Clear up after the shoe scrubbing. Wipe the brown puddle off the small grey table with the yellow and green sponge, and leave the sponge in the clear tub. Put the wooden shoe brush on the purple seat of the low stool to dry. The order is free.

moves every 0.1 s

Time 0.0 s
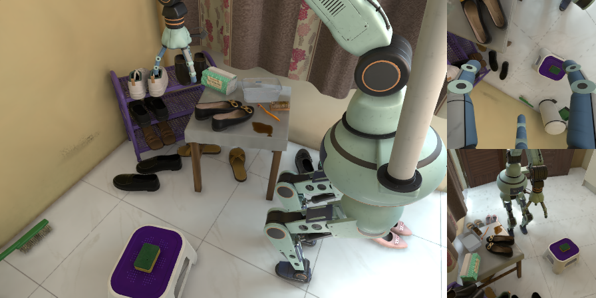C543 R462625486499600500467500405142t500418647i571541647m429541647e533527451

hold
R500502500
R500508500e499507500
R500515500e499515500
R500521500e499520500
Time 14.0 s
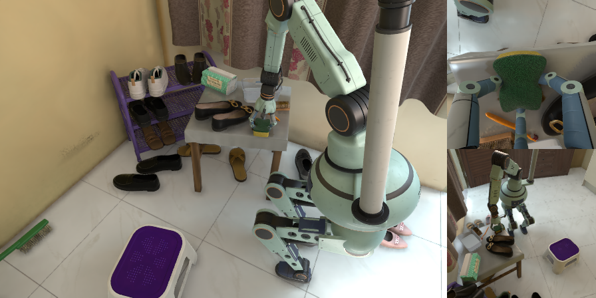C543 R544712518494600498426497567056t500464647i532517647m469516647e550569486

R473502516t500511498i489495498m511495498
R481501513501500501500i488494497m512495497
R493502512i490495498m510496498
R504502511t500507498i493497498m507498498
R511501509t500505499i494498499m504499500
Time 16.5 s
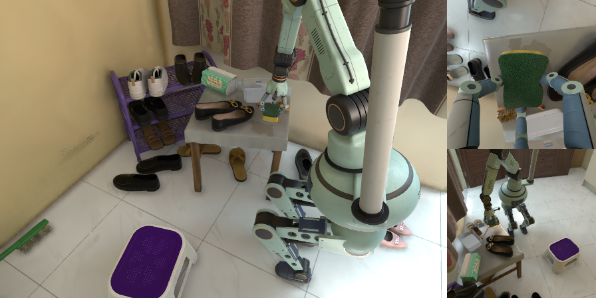C543 R555694524494600499427496568057t500465647i533520648m469518647e559557481

R496490534499512496500
R494487547500517494500t500506499i492495498
R493486557500520493500t500505499
R492487562499522492500
R492489565499523492500m506497499
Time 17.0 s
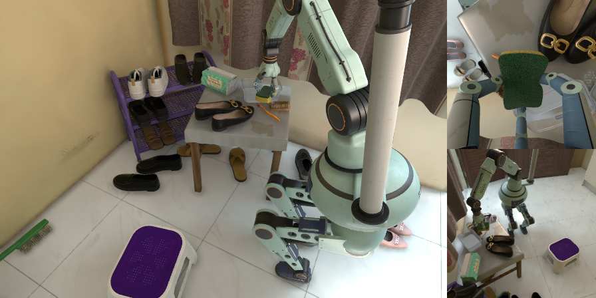C543 R552686554506600496456506590056t500465647i532519647m469517647e559566489

R492490565500522492500i493496498
R493491561500521492500m505497499
R494493554500519493500t500504499i494496499
R495496542501514495500
R496497529501510497500
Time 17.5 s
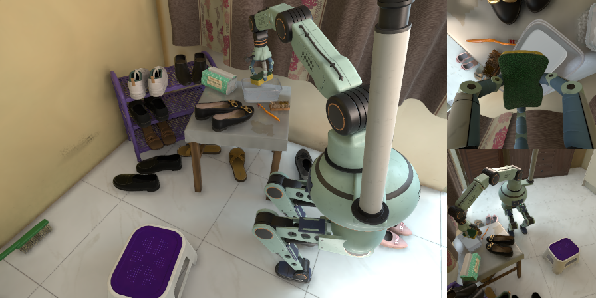C543 R549683580517598491488511599057t500465647i533520648m469518647e560595506

R497498515501505499500
Rt500505499
Ri493495498
hold
hold
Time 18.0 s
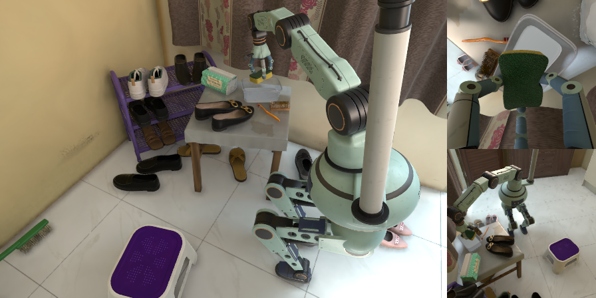C543 R549682584517598491493510599057t500465647i533519648m469518647e561601508

R499507502501500500500
R499517504
R498528506501500499500
R498537506501500498500
R499535504501500499500
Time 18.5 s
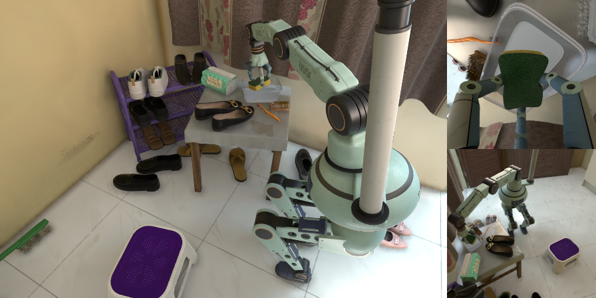C543 R548694586519598492493509599057t500465647i533519648m469518647e560613510

R500527501
R500521500t500501499i497498499m502499499
R499517500t500492500i505502500m494504500
R500510500t500486499i510506499m488507499
Rt500487499i510505499m489507499
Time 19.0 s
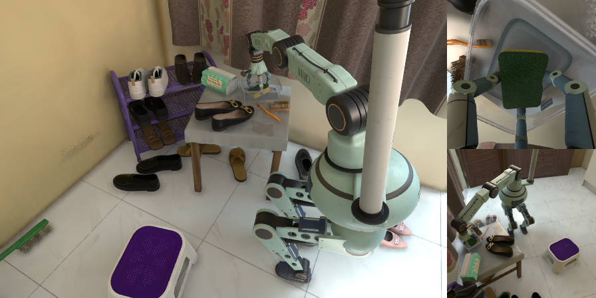C543 R548705586519598493493509599071t500457647i539522648m463521647e561621510

Rt500490499i507504499m491506499
Rt500496500i503502500m496502500
Rt500499500i501501500m499501500
Rt500501500m501500500
hold
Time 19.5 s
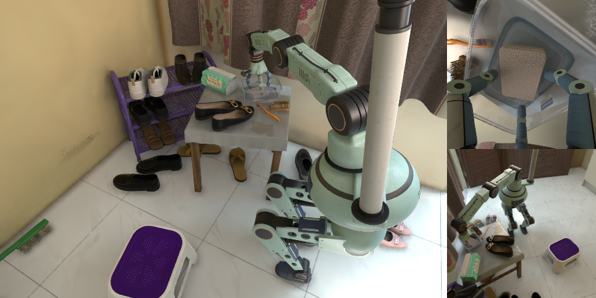C543 R548704586519598493493509599087t500448646i544526647m455526646e561621510

hold
R500492500
R500484500
R500478500
R500473500t500505500i496498500m504497500
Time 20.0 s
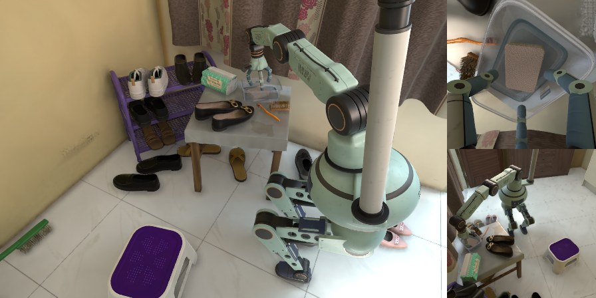C543 R548697586519598493493509599087t500449646i544526647m456526646e561616510

R502464499500500501500
R505461496500498503500t500505500i496498500m504497500
R512472489501495509500t500505500i496497500m504497500
R520488482503493513500t500505500i496497500m504498500
R527496475504490517500t500501500i498499500m502499500
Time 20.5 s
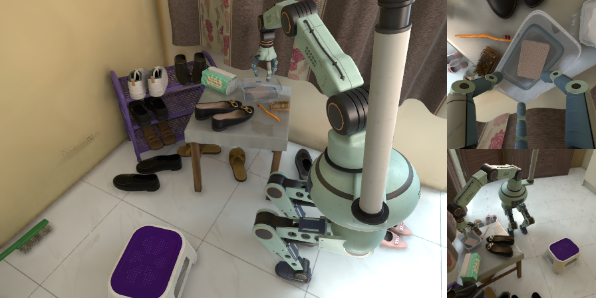C543 R553684582507600496486505599073t500456646i539522647m461522646e563589505

R533500469504488521500t500506499i491495498m509495498
R536502467504487523500t500503500i496498499m504498500
R536503468504487523500t500508499i490494498m509495498
R535504469503487523500t500498501i503502501m497502501
R533506469503487523500i504502501
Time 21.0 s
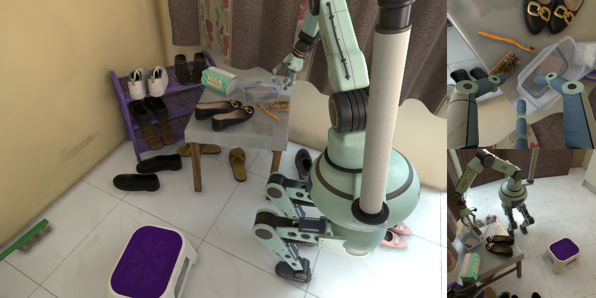C543 R572685564462592501463484591060t500461646i532519646m468519646e580570500

R523513474504488520500
R506524484503492513500
R494530492501496506500
R490527497500498502500
R492517499
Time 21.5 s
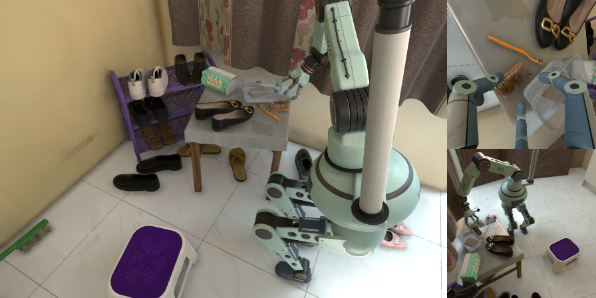C543 R573697558447585499457474586067t500458647i536521647m464521646e588577505

hold
R499501500
hold
hold
R498508501500498501500
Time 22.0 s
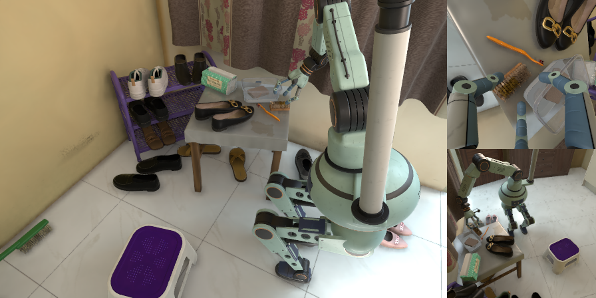C543 R572698558447585499457473586067t500458647i536521647m464521646e587578505

R497516502499496502500
R494521501
R492519499500499501500t500506500i495497500m505497500
R492516499t500512500i490494500m510494500
R494512500t500512500i490494500m510494500
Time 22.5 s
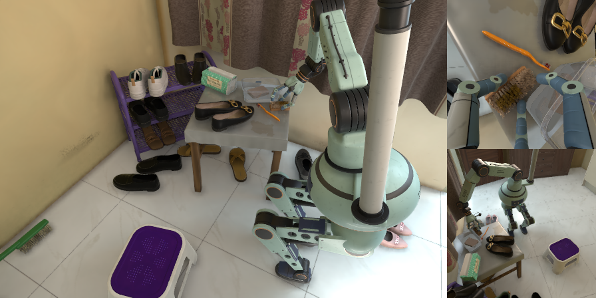C543 R569707558445583497454473585058t500464647i532518647m468519647e587587509

R497507500t500513500i489494500m510494500
R499502500i490494500m510494500
Rt500506497i493496497m507496497
Rt500512493i486492492m516488491
Rt500520490i479488487m525483485
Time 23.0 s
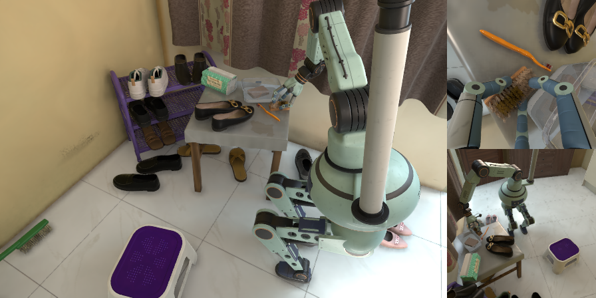C543 R568709558445583497454473585035t500473646i518510644m477516646e586588510

Rt500520491i482490490m524482486
Ri486492493m523481485
Ri490495496m523480485
Ri493496498m523479485
R501501500
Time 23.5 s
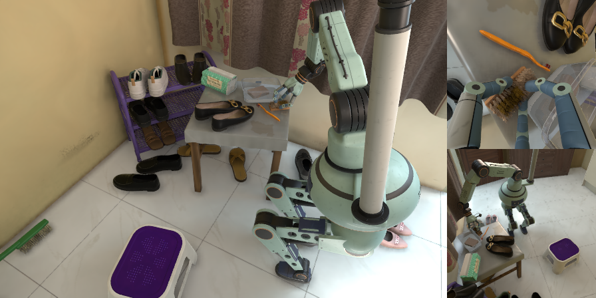C543 R568708558444583497455473585031t500474646i513508640m477517646e586588510

R503497500t500520491i494497499m523478484
R505492500
R506487500m522476484
R506483501i496498500
R508480501i497499500m522475483
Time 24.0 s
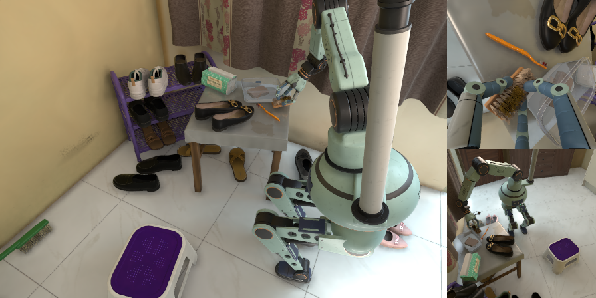C543 R571702558445583497454473585029t500474646i511507641m477516646e587584508

R509477501
R508480500t500520490i499500500m521475483
R506485500i499501500m520474483
R504492500
Rt499519491i501501501
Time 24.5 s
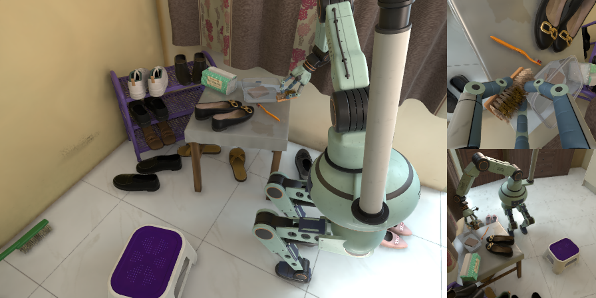C543 R575694558445583497454473585029t500474645i511508642m476516646e589578505

hold
Rt499519491i502501501m520474483
R499500499
R498495493
R495490484
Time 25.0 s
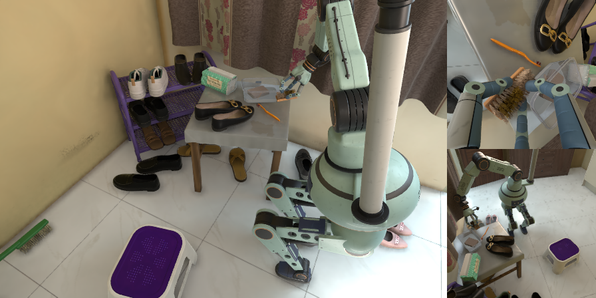C543 R574692556445583497454473585031t500474645i513509642m476516646e589577504

R488488472500499500500
R478488464499497500500t499519491i501501501m521474483
R466493460499494500500
R456501459500491500500
R452506461500489500500
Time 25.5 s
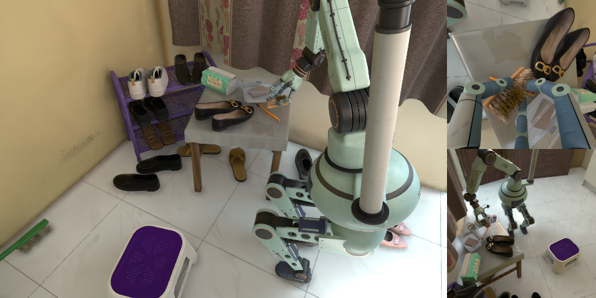C543 R557690535446584491446473580032t500474645i514510643m476516646e578566496

R450508462499488500500
R450509463499488500500
R450509463500488500500
R451509463500488501500t499520491i501499501m522475483
R451509463500488501500
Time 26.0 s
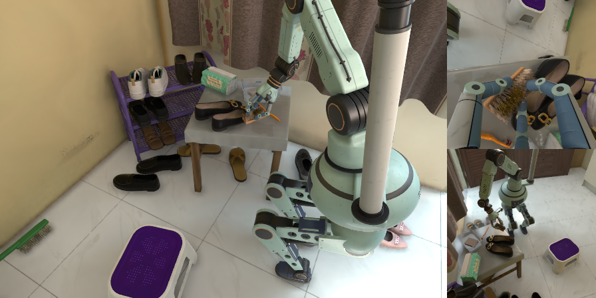C543 R530695514449584479429473566032t500475645i514509644m476516646e560565489

R451510462499489501500
R452511461499490501500t499520491
R454512460499491501500t499519491i499500499
R454513460499491501500t499519491
R455514459499492501500t499519491
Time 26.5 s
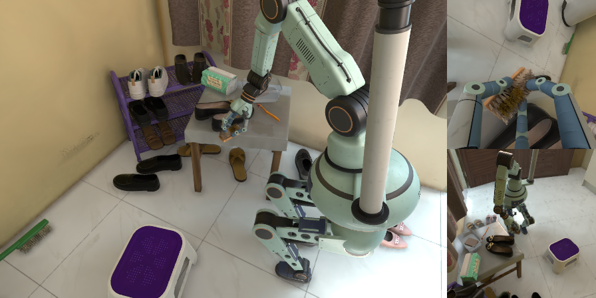C543 R506701494453583470419473553032t500475645i515509644m476516646e543569481

R457515459499493502500t499519491
R458516458499493502500t499519491
R458517457499494502500t499519491
R460518456499495502500t499519491
R461519456499496502500t499519491
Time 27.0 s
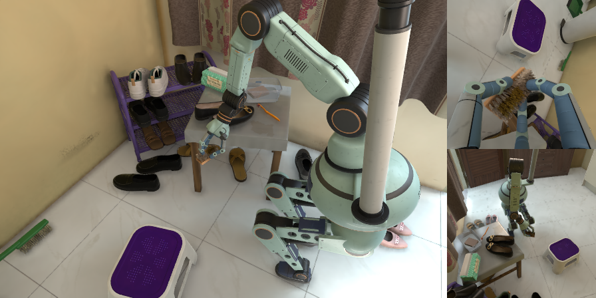C543 R481711467455581462414472542032t500475645i515509644m476516646e527577471

R462521456498496503500
R462521455498497503500
R463522454498497503500
R465522454498498503500
R466524454498499503500
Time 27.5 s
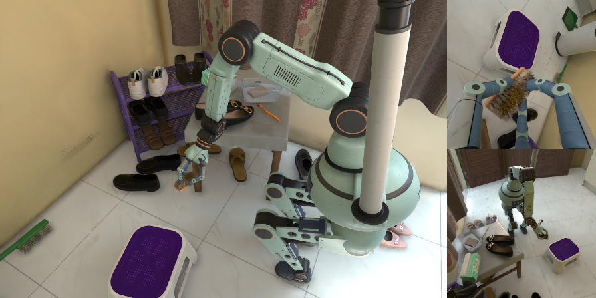C543 R460723441454577456413469539032t500475645i515509644m476516646e513590459

R466524454498499503500
R466524454497499503500
R467524454497499503500
R467525454498499504500
R466525454498500504500
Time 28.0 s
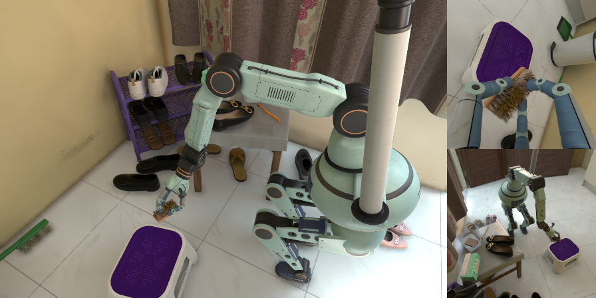C543 R444735417451573452413467538032t500475645i515509644m476516646e503607443

R466526454497500503500
R467527456498500503500
R469533458498499503500
R473539463498499503500
R482547476
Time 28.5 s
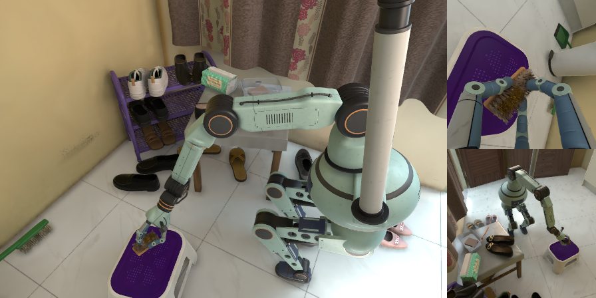C543 R426754391449568448414465537032t500475645i515509644m476516646e500632428

R491549490499501502500
R497541498
R499531502
R499522503
R499516502
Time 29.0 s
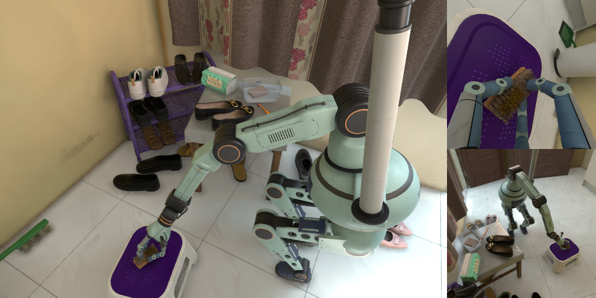C543 R425772389448567447415464538032t500475645i515509643m476516646e506658424

R500514502
R500512501t499515494m520483488
R500508501t500505498m506493497
Rt500499500i501501500m498500500
Rt500497500i503502500m495500500
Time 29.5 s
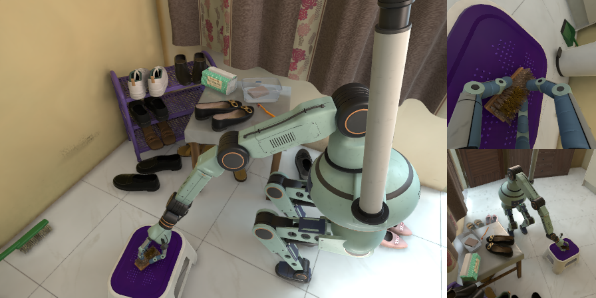C543 R425776390448567448415464538034t500473645i515510643m476518646e510665424

Rt500495500i505503500m494501500
Rt500484500i518510502m486505500
Rt500485501i518509503m485505501
Rt500491501i515508502m490503500
Ri508504501m499500500
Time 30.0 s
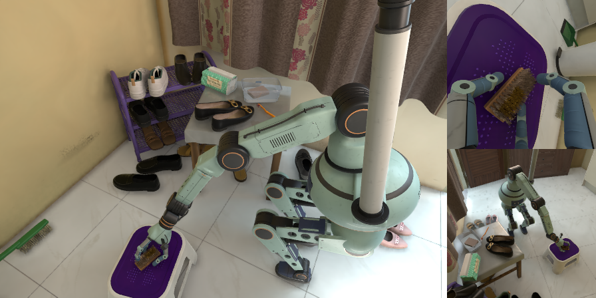C543 R425776390448567448415464538068t500458646i533520646m461522646e510665424

R501497501t500491500i512507500m494503500
R503491502t500489500i512506500m493504500
R504485504i509505500
R506481506
R509474509
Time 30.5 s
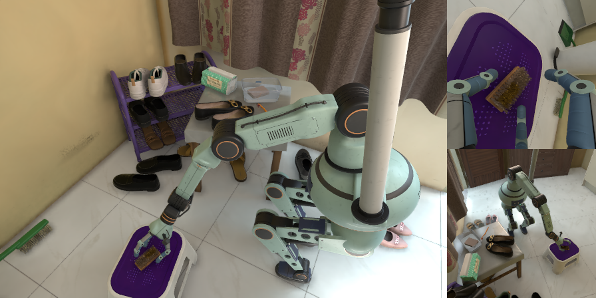C543 R426771392447567448415464539089t500447646i545526646m455526646e505655426

R512466512
R513461513
R513460513
R512465512
R509474509
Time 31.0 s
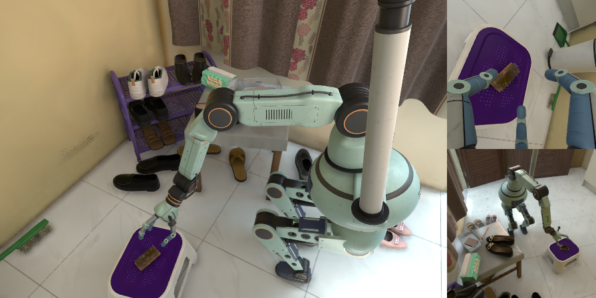C543 R433751399447567448415463539089t500447646i545526646m455526646e500629432

R505484505
R502494502
hold
R500500500
hold
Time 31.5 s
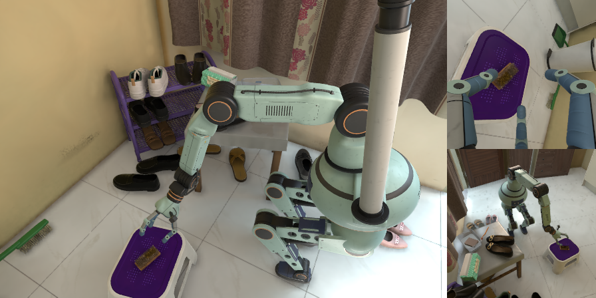C543 R435747400447567448415464539089t500447646i545526646m455526646e500625433

hold
hold
hold
hold
hold
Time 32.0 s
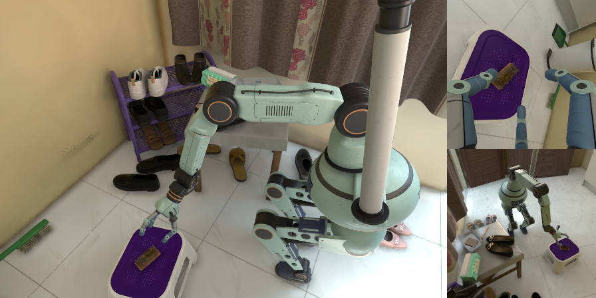C543 R434747400448567448415464539089t500447646i545526646m455526646e500625433

hold
hold
hold
hold
hold
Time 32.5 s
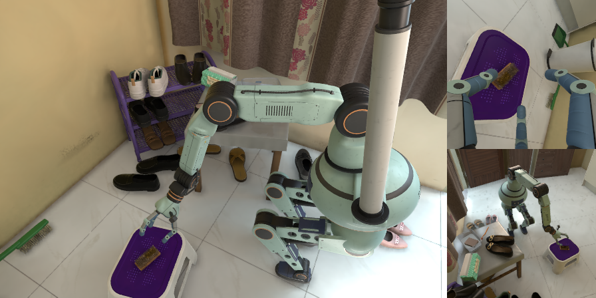C543 R434747400448567448415464539089t500447646i545526646m455526646e500625433

hold
hold
hold
hold
hold
